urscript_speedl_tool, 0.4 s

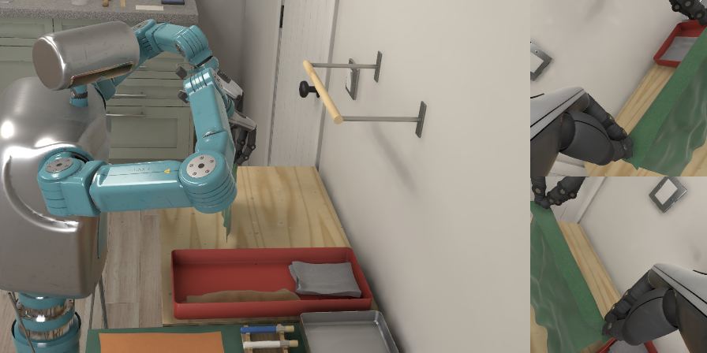R -9 763 1556, 0 100 0, 82 0 57, 0, tips 14 37 125, 19 49 125, 4 48 126. L -45 769 1772, -1 100 0, -99 -1 16, 0, tips 13 -40 125, 19 -46 124, 5 -50 126. Base. Camera 1019, 3 46 89, 100 -8 0

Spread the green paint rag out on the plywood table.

speedl(in_tool([-0.023, 0.045, 0.071, 0.00, 0.00, 0.00]), a=5) # right
rq_move(255) # right
set_thumb([0.000, 0.000, 0.000]) # right
set_index([0.000, 0.000, 0.000]) # right
set_middle([0.000, 0.000, 0.000]) # right
speedl(in_tool([-0.010, -0.038, 0.082, 0.00, 0.00, 0.02]), a=5) # left
rq_move(255) # left
set_thumb([0.000, 0.000, 0.000]) # left
set_index([0.000, 0.000, 0.000]) # left
set_middle([0.000, 0.000, 0.000]) # left
set_base([0.000, 0.000, 0.000])
